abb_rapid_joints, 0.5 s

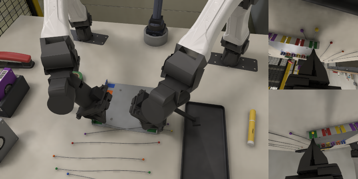R joints 24 36 83 48 54 -68, 451 -55 19, -7 62 -79, -100 -10 1, 0. L joints 23 27 97 36 58 -55, 437 78 19, 6 -60 -80, 99 11 -1, 0. Camera 782 172 604, -62 -22 -76, -30 95 -4
T_ROB_R: MoveAbsJ [23.7,36.1,82.9,47.7,53.8,-67.5], vmax, fine, tool0;
T_ROB_R: g_MoveTo 0.0;
T_ROB_L: MoveAbsJ [22.7,27.2,97.2,35.9,58.2,-55.2], vmax, fine, tool0;
T_ROB_L: g_MoveTo 0.0;

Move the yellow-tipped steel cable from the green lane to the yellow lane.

T_ROB_R: MoveAbsJ [23.7,34.1,78.7,54.1,53.8,-67.6], vmax, fine, tool0;
T_ROB_L: MoveAbsJ [23.0,24.6,92.8,42.7,58.2,-54.9], vmax, fine, tool0;
